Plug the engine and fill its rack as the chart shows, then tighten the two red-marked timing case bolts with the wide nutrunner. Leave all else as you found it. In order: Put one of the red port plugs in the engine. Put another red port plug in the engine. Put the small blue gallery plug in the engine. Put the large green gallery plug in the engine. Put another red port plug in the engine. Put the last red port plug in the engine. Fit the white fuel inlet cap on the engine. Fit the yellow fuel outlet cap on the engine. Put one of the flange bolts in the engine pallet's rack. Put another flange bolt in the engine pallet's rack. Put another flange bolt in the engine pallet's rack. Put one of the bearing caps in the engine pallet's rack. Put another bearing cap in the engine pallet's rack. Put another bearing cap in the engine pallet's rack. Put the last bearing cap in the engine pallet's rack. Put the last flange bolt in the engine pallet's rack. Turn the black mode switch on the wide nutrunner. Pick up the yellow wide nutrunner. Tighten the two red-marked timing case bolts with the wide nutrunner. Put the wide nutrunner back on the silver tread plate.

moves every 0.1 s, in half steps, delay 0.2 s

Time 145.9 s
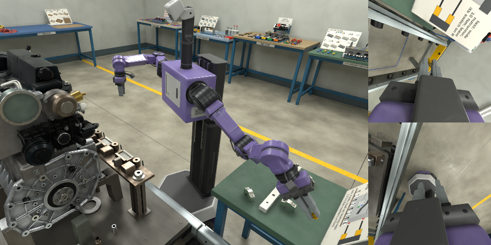C530 R398662633500600500506500600029e454614695 L602644377557566452566428479012e574651475

L351412449479548447500e497484484
L348414460479546447500e499482484
L342416470481546447500e499480482
L339420480481546447500
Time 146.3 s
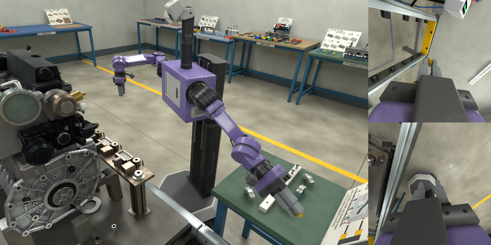C530 R398662633500600500506500600029e454614695 L581630367559543431536410475012e574649473

L335426490481546449500
L334428500482544451500
L334432508482544451500
L333434518482542451500
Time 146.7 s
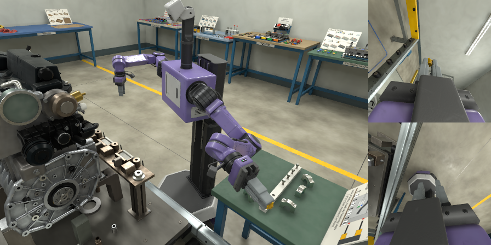C530 R398662633500600500506500600029e454614695 L553615363546517413499402481012e574644469

L333438526482542451500e491470474
L332438537482542451500
L334442544482542453500
L334446552484542453500
